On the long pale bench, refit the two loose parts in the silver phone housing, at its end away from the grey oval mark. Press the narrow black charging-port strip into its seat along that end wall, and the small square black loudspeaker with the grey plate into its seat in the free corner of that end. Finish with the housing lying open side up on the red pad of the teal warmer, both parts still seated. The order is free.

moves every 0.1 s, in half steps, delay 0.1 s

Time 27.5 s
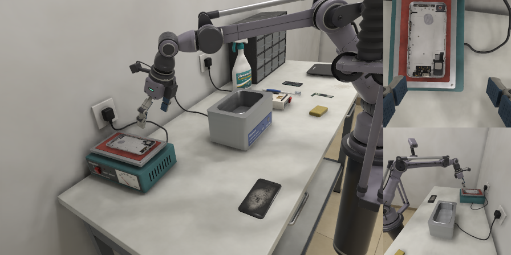C528 R461585434463590522552501585100

hold
hold
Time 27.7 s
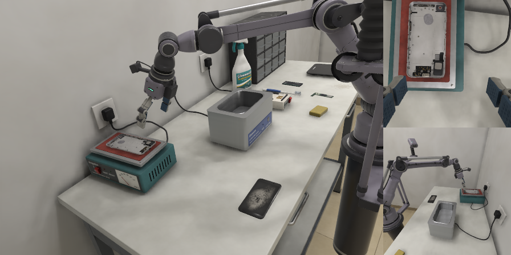C528 R461585434463590522552501585100

hold
hold
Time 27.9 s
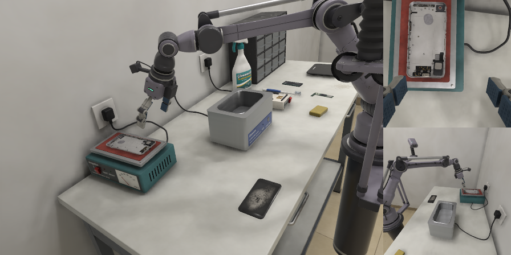C528 R461585434463590522552501585100

done
